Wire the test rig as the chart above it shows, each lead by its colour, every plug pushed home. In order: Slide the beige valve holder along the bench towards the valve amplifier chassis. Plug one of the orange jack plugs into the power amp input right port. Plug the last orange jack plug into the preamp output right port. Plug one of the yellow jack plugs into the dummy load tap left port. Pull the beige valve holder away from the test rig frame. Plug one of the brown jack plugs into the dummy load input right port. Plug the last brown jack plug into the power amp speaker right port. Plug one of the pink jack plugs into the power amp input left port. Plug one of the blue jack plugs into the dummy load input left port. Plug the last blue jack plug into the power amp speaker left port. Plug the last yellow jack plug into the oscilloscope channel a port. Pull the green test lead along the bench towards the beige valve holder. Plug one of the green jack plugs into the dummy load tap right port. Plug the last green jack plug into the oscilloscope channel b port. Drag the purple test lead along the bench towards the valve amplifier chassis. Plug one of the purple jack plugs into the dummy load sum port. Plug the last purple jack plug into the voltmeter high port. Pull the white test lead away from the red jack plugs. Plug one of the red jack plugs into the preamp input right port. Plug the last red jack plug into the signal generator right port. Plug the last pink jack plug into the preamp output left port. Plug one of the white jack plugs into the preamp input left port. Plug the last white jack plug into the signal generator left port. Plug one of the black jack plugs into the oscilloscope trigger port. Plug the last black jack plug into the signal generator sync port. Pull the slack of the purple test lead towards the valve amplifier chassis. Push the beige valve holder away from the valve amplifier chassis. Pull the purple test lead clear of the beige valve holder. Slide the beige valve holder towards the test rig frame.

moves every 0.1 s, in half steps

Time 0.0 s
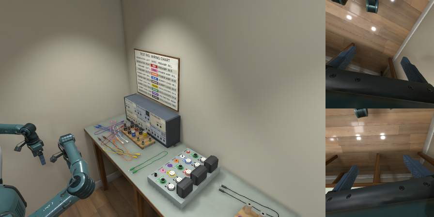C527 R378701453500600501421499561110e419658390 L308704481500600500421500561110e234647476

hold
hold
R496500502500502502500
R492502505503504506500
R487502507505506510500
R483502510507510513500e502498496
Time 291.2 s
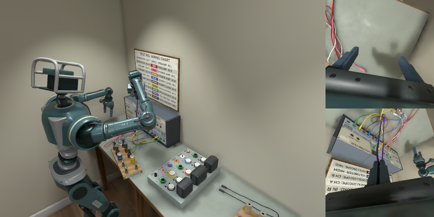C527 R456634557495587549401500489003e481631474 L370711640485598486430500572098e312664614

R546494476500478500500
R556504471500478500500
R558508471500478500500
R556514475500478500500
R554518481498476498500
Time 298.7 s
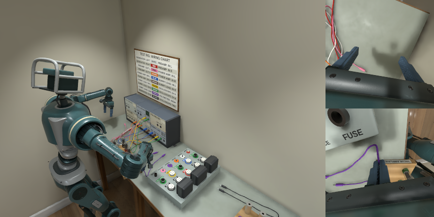C527 R464735491483597518427500432003e466653412 L370711640485598486430500572098e312664614

R490540479496504496500
R493536485498504496500
R495526490498504498500
R497516494
R498508498
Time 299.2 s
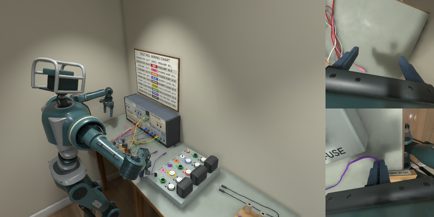C527 R462743487486598516424500435003e466655412 L370711640485598486430500572098e312664614

hold
R500500500
hold
hold
R500500500500500500517
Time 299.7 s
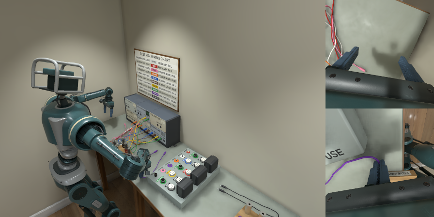C527 R462743487486598516424500435003e466655412 L370711640485598486430500572098e312664614

hold
hold
hold
R500498500
R500490500
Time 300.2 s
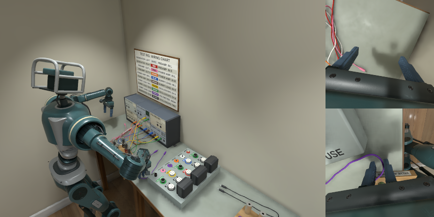C527 R462743487486598516424500435020e466655412 L370711640485598486430500572098e312664614

R500478500
R500462500
R502448500
R500440500
R500438500
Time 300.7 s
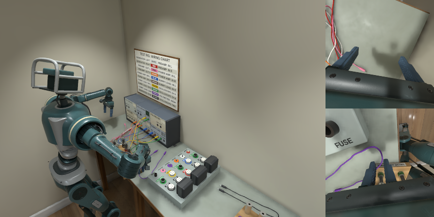C527 R462732487486598516424500434020e465649409 L370711640485598486430500572098e312664614

R500440500
R502444502
R500458500
R500474500
R500488500
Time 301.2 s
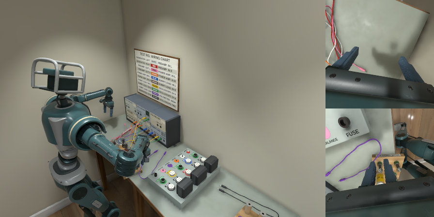C527 R462719487486598516424500434020e463644406 L370711640485598486430500572098e312664614

hold
hold
R503500510500506500500
R506502522502514500500
R509502535502522502500
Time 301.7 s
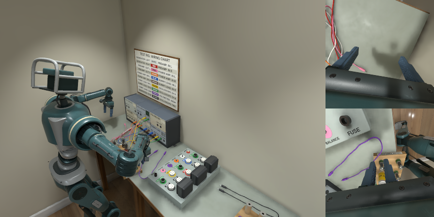C527 R462718489487598517421500438020e464645408 L370711640485598486430500572098e312664614

R512502547502528502503
R515502555504534502500
R515502559504536502500
R517500559504536502500
R517500559506536501500
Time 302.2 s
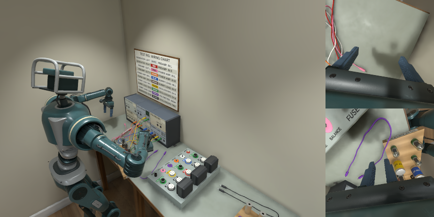C527 R466719504491597523406500466023e469655417 L370711640485598486430500572098e312664614

R517502559506536499500e518526539
R515502559506536499500e518524543
R515502557506536499500
R517502557504536500503
R517500559504536500500
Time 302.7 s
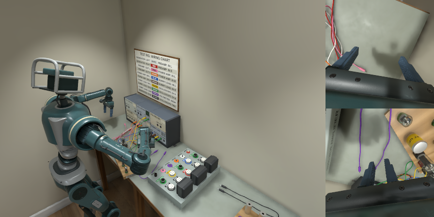C527 R471719520500595530400500500026e474663429 L370711640485598486430500572098e312664614

R517502559506538499500
R517502557506538499500
R517500557506536499500
R517500557506536497500
R517502557504536498500
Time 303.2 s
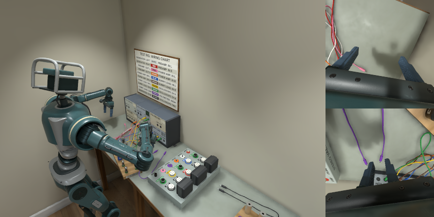C527 R476719536512594533406500535026e475671443 L370711640485598486430500572098e312664614

R519502556504536498500
R519502554504534498503
R514512547504532496500
R512524539504526496500
R508540525502516498500
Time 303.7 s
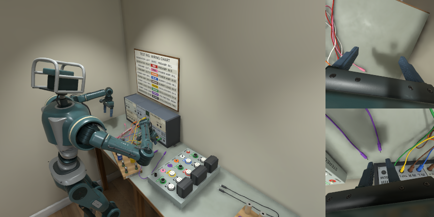C527 R480722550524592530421501562029e474677459 L370711640485598486430500572098e312664614

R503552512502508500500
R500546504
R500532500
R500516500
hold
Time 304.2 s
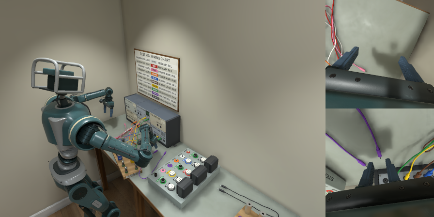C527 R481732552525592530424500565029e472682460 L370711640485598486430500572098e312664614

hold
R502512502
R507526505
R507540507500502500500e495506511
R507546509
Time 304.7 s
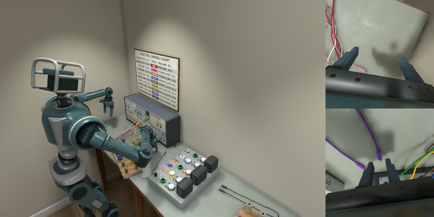C527 R482738553525592529424500565029e471683461 L370711640485598486430500572098e312664614

R507540507
R502532502
R500522500
R500516500
R500508500
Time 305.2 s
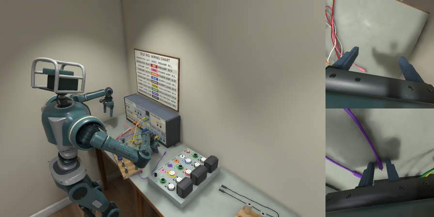C527 R482745554526592530424500565028e469685463 L370711640485598486430500572098e312664614

hold
R500506500500500500471
hold
hold
hold
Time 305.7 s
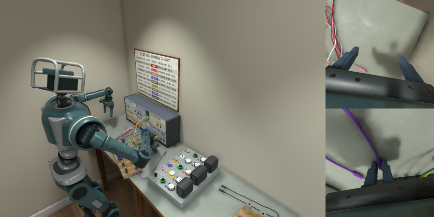C527 R482745554526592530424500565011e469686463 L370711640485598486430500572098e312664614

hold
hold
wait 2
R506492503498504500500
R511476507498506500500
R511444515502510500500
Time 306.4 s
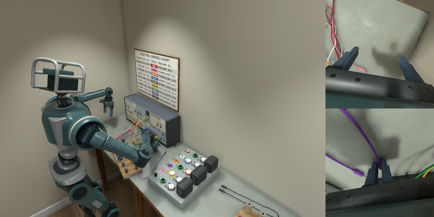C527 R483743555526592529426500567010e470685464 L370711640485598486430500572098e312664614

R508422519502514498500
R504418520502516498500
R500432520502514498500
R504466520502508498500
R512500521502504498500
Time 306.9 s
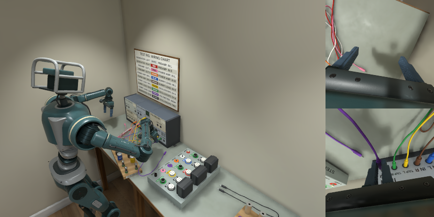C527 R484726560531591527434500575010e471681470 L370711640485598486430500572098e312664614

R518526518
R520534516
R515530513
R509520507
R504510504
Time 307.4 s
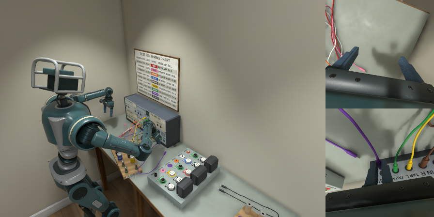C527 R489732564532591527435500576010e470683473 L370711640485598486430500572098e312664614

Re504494502
hold
hold
R504500502
R509500505
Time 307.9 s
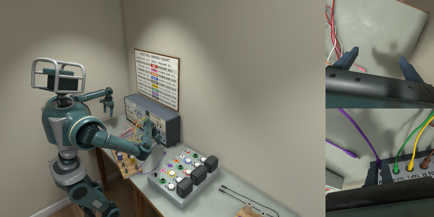C527 R489733564532591527435500576010e470682474 L370711640485598486430500572098e312664614

R511500511500500502500
R513500513
R513500513
R513500511
R515500511
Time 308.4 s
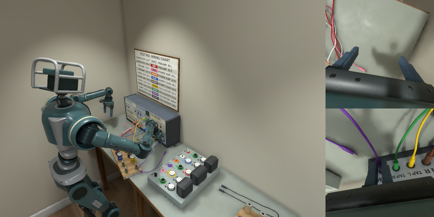C527 R493733567531591527435499576010e470681477 L370711640485598486430500572098e312664614

R515500513
R517500512
R519500514
R520500516
R519500514
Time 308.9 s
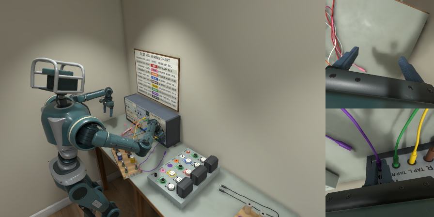C527 R495733570530592526434500576010e469680481 L370711640485598486430500572098e312664614

R517500512
hold
hold
R519500514
R522500516
